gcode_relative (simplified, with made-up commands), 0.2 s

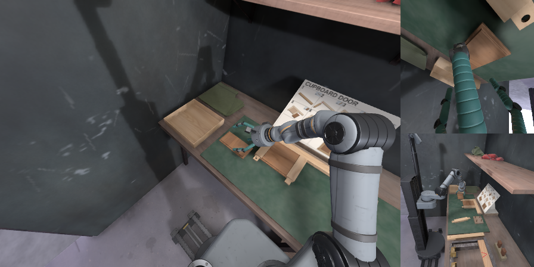R 481 407 910, -1 63 -77, -17 -76 -62, 125. Base. Camera -7 221 1590, 43 43 -80, 71 -71 0

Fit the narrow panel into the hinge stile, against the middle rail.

G91 G1 X0.3 Y24.0 Z-7.6 A2.6 B-4.7 C4.7 S128.0
